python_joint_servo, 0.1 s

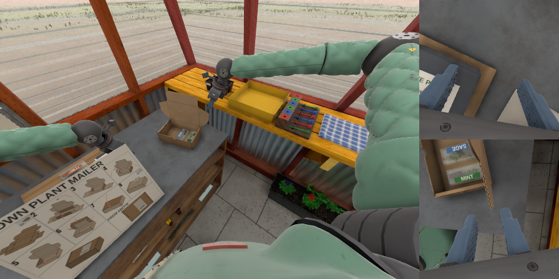R joints 103 48 -110 110 95 -59 2, 774 -163 1045, 16 28 -95, 84 -54 -2, 30. L joints 99 67 -119 125 70 -52 29, 658 302 923, 28 -20 -94, -57 -82 1, 76. Torso joints 724. Base. Head -13 47. Camera 141 -16 1482, 66 -15 -74, -22 -98 0
right.servo_j([1.801, 0.846, -1.915, 1.913, 1.663, -1.024, 0.028])
right.gripper.move(0.030)
left.servo_j([1.727, 1.161, -2.080, 2.176, 1.229, -0.914, 0.503])
left.gripper.move(0.076)
torso.move(0.724)
base.move(0.000, 0.000, 0.000)
head.move(-0.221, 0.822)

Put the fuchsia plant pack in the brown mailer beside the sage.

right.servo_j([1.800, 0.846, -1.915, 1.912, 1.663, -1.024, 0.028])
left.servo_j([1.730, 1.302, -2.086, 2.220, 1.244, -0.922, 0.383])
